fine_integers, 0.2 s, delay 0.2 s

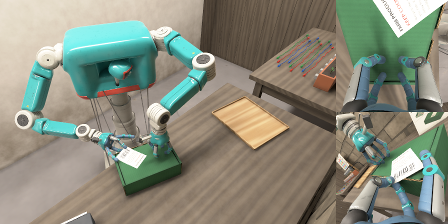R 419 -27 864, 60 79 -8, 2 -12 -99, 0, tips 0 -2 121, 75 0 122, 0 7 120, -76 0 122. L 491 118 878, 0 -2 -100, -59 -80 1, 41, tips 0 27 123, 27 0 123, 0 -27 123, -27 0 123. Base. Camera 1105 -14 1676, -71 20 -67, 29 96 -2
41865,-2738,86405,-16175,4719,-5576,0,0,-158,12064,7519,0,12153,0,745,11998,-7558,0,12166,49066,11817,87798,29703,-9779,139,4058,0,2680,12305,2684,0,12330,0,-2718,12334,-2683,0,12301,0,0,0

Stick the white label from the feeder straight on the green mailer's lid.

41912,-2745,86365,-16181,4721,-5583,0,0,731,11448,7528,0,12145,0,-361,11379,-7522,0,12182,49156,11935,86537,29780,-9808,127,4030,0,2688,12304,2717,0,12325,0,-2735,12359,-2700,0,12300,9,-1,0
